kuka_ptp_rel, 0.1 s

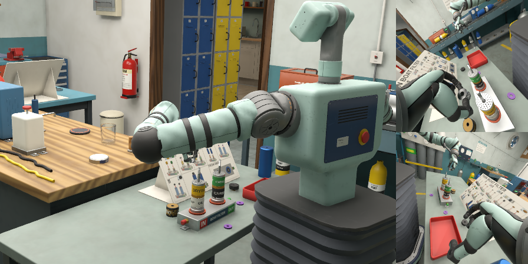R joints 26 68 -18 104 138 -93 3, 380 -272 229, -37 21 -91, 50 87 0, 36, tips 13 6 94, 13 73 95, 5 37 62. L joints 32 72 -32 120 120 -72 5, 364 208 214, -23 -13 -97, -48 88 0, 10, tips 14 -23 91, 16 -53 92, 5 -38 53. Torso joints 324. Base. Camera -837 1138 722, 76 -60 -26, -61 -79 4

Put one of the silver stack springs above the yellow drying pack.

R: GRIP(36.3)
L: GRIP(0.0)
